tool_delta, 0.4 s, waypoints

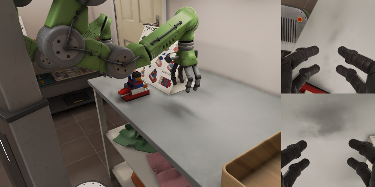R 156 368 811, 0 100 1, -44 -1 90, 69, tips 18 -43 146, 18 43 147, -18 42 147, -18 -43 147. L -185 393 1063, 0 100 0, 47 0 88, 30, tips 19 23 146, 18 -23 146, -18 -22 146, -18 23 146. Base. Camera 469, -3 44 90, 100 7 0

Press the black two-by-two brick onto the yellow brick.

done
